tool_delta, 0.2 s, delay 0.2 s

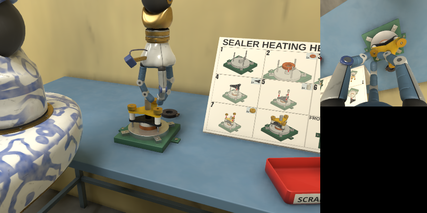R -6 268 689, 1 100 0, -26 0 97, 19, tips 0 -17 147, 16 10 147, -14 9 147. Base. Camera 404, 0 39 92, 100 0 0

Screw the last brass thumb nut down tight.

R500500495500500407484t500509499i492495499m507496500 B500500500
